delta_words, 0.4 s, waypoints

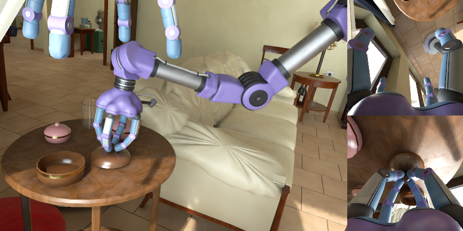R -146 401 757, -14 99 -8, -22 -11 -97, 18, tips 0 -17 178, 19 1 178, 0 21 179, -19 0 178. L -103 46 415, 0 100 0, 16 0 99, 195, tips 0 110 179, 110 0 179, 0 -110 179, -110 0 179. Camera 452, 4 35 93, 99 -11 0

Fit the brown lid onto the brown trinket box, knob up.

R up 15 near 1 tipaway 0 close 15t500520488i473500483m500470481r528500481 L right 0
